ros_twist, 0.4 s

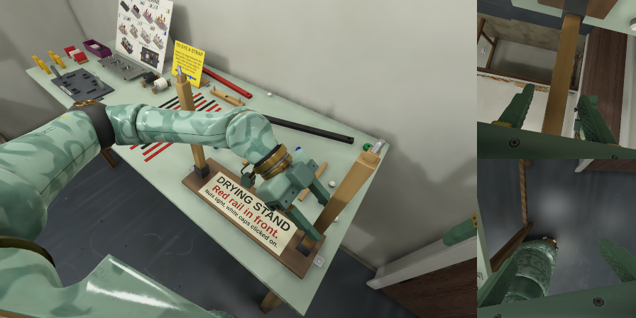R 435 -327 939, 0 1 -100, 0 -100 -1, 110. L 359 -39 967, -23 -82 -52, 96 -27 1, 58. Base. Head 24 50. Camera 152 32 1329, 58 26 -77, 41 -91 0

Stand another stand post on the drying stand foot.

right_twist: {linear: {x: 0.000, y: 0.000, z: 0.000}, angular: {x: 0.00, y: 0.00, z: 0.00}}
right_gripper: {position: 0.110}
left_twist: {linear: {x: 0.001, y: 0.002, z: 0.214}, angular: {x: 0.01, y: 0.00, z: 0.01}}
left_gripper: {position: 0.058}
cmd_vel: {linear: {x: 0.000, y: 0.000}, angular: {z: 0.000}}
head: {pan: 0.00, tilt: 0.00}
